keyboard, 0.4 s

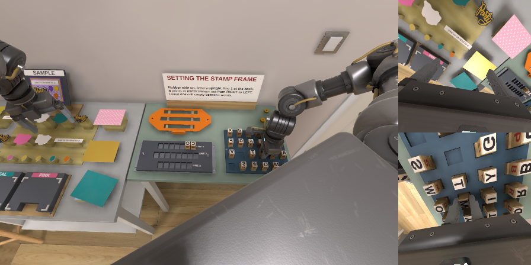R 271 684 366, 0 100 0, 3 0 100, 23. L -517 512 388, 0 100 0, 92 0 39, 110. Base. Head -28 55. Camera 717, 0 82 57, 100 0 0

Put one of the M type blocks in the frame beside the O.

R> a1 r9 x23
